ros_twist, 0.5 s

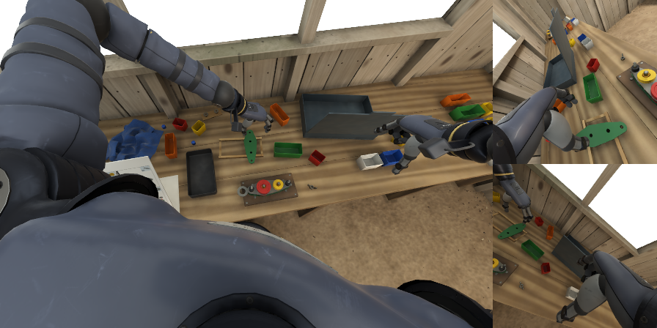R 436 -240 1184, 0 -1 -100, 91 42 -1, 71, tips 15 -12 123, 16 104 124, 6 44 75, -10 40 66, -21 39 60. L 499 122 1001, 0 0 -100, -55 84 0, 70, tips 15 -4 124, 24 -89 125, 6 -90 125, -10 -40 66, -22 -39 60. Base. Head 20 66. Camera 106 21 1591, 39 14 -91, 33 -94 0

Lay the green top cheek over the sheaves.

right_twist: {linear: {x: 0.000, y: 0.000, z: 0.000}, angular: {x: 0.00, y: 0.00, z: 0.00}}
right_gripper: {position: 0.070}
right_thumb: {thumb_x: 0.000, thumb_y: 0.000, thumb_z: 0.000}
right_index: {index_x: 0.000, index_y: 0.000, index_z: 0.000}
right_middle: {middle_x: 0.000, middle_y: 0.000, middle_z: 0.000}
right_ring: {ring_x: 0.000, ring_y: 0.000, ring_z: 0.000}
right_little: {little_x: 0.000, little_y: 0.000, little_z: 0.000}
left_twist: {linear: {x: 0.008, y: 0.021, z: -0.067}, angular: {x: -0.01, y: 0.00, z: -0.19}}
left_gripper: {position: 0.070}
left_thumb: {thumb_x: 0.000, thumb_y: 0.000, thumb_z: 0.000}
left_index: {index_x: 0.000, index_y: 0.000, index_z: 0.000}
left_middle: {middle_x: 0.000, middle_y: 0.000, middle_z: 0.000}
left_ring: {ring_x: 0.000, ring_y: 0.000, ring_z: 0.000}
left_little: {little_x: 0.000, little_y: 0.000, little_z: 0.000}
cmd_vel: {linear: {x: 0.000, y: 0.000}, angular: {z: 0.000}}
head: {pan: 0.00, tilt: 0.00}
